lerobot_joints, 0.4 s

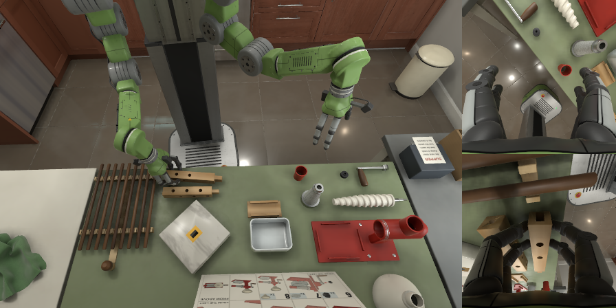R joints -9 -32 59 71 160 113 -16, 417 -66 23, 5 31 -95, -98 17 0, 29, tips 18 -21 147, 18 24 147, -18 23 146, -18 -21 146. L joints 43 -20 81 61 122 145 -145, 402 489 210, 15 13 -98, 71 -71 2, 126, tips 18 74 147, 18 -74 147, -18 -74 147, -18 74 147. Torso joints 692. Base. Camera 831 125 854, -50 4 -86, 11 99 -2
{"right_j1.pos": -9.4, "right_j2.pos": -31.9, "right_j3.pos": 59.1, "right_j4.pos": 71.4, "right_j5.pos": 160.3, "right_j6.pos": 112.8, "right_j7.pos": -15.9, "right_grip.pos": 23, "right_thumb_x.pos": 18.4, "right_thumb_y.pos": -20.6, "right_thumb_z.pos": 146.6, "right_index_x.pos": 18.4, "right_index_y.pos": 24.0, "right_index_z.pos": 146.5, "right_middle_x.pos": -18.4, "right_middle_y.pos": 23.4, "right_middle_z.pos": 146.4, "right_ring_x.pos": -18.4, "right_ring_y.pos": -21.2, "right_ring_z.pos": 146.5, "left_j1.pos": 42.6, "left_j2.pos": -19.9, "left_j3.pos": 81.4, "left_j4.pos": 61.5, "left_j5.pos": 122.5, "left_j6.pos": 145.4, "left_j7.pos": -145.3, "left_grip.pos": 100, "left_thumb_x.pos": 18.4, "left_thumb_y.pos": 74.0, "left_thumb_z.pos": 146.6, "left_index_x.pos": 18.4, "left_index_y.pos": -74.1, "left_index_z.pos": 146.5, "left_middle_x.pos": -18.4, "left_middle_y.pos": -74.1, "left_middle_z.pos": 146.5, "left_ring_x.pos": -18.4, "left_ring_y.pos": 74.1, "left_ring_z.pos": 146.5, "t1.pos": 692.3, "forward.pos": 0.0, "left.pos": 0.0, "turn_left.pos": 0.0}

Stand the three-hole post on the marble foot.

{"right_j1.pos": -9.4, "right_j2.pos": -32.3, "right_j3.pos": 60.0, "right_j4.pos": 71.8, "right_j5.pos": 159.6, "right_j6.pos": 114.0, "right_j7.pos": -16.3, "right_grip.pos": 9, "right_thumb_x.pos": 18.4, "right_thumb_y.pos": 0.9, "right_thumb_z.pos": 137.5, "right_index_x.pos": 18.4, "right_index_y.pos": -6.6, "right_index_z.pos": 134.0, "right_middle_x.pos": -18.4, "right_middle_y.pos": -7.1, "right_middle_z.pos": 133.3, "right_ring_x.pos": -18.4, "right_ring_y.pos": 7.1, "right_ring_z.pos": 134.2, "left_j1.pos": 42.6, "left_j2.pos": -19.9, "left_j3.pos": 81.4, "left_j4.pos": 61.5, "left_j5.pos": 122.5, "left_j6.pos": 145.4, "left_j7.pos": -145.3, "left_grip.pos": 100, "left_thumb_x.pos": 18.4, "left_thumb_y.pos": 74.0, "left_thumb_z.pos": 146.6, "left_index_x.pos": 18.4, "left_index_y.pos": -74.1, "left_index_z.pos": 146.5, "left_middle_x.pos": -18.4, "left_middle_y.pos": -74.1, "left_middle_z.pos": 146.5, "left_ring_x.pos": -18.4, "left_ring_y.pos": 74.1, "left_ring_z.pos": 146.5, "t1.pos": 692.3, "forward.pos": 0.0, "left.pos": 0.0, "turn_left.pos": 0.0}
